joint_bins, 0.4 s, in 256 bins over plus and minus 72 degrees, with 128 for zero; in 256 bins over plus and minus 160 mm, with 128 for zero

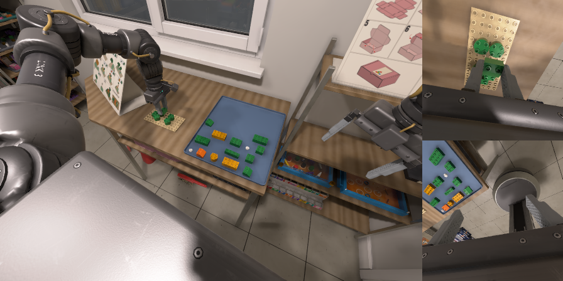R joints 135 22 -130 115 -41 32 -157, 468 -131 287, -5 21 -98, -32 -93 -19, 110. L joints 105 57 -128 82 -66 12 -151, 513 535 85, 0 -1 -100, -100 -8 0, 30. Torso joints 712. Camera 114 38 620, 53 31 -79, 51 -86 0

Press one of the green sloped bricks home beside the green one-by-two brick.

128 128 128 128 128 128 128 255 124 127 121 101 133 141 106 1 127
